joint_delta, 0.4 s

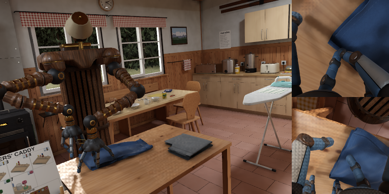R joints 62 90 -135 145 50 -66 24, 346 -256 884, 1 0 -100, 37 93 0, 50, tips 0 -35 179, 146 0 158, 0 35 179, -146 0 157. L joints 1 71 -103 84 71 -76 87, 562 -184 832, 0 0 -100, -100 0 0, 0, tips 0 5 180, 115 0 177, 1 -7 183, -116 0 176. Torso joints 413. Base. Camera 1796 -564 1481, -82 53 -20, 56 82 -10

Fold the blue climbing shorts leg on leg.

R500500500500500500500499i500500500m500500500r500500500 L499500503490502500490501t500465473i500500500m499554456r500500500 B500500500
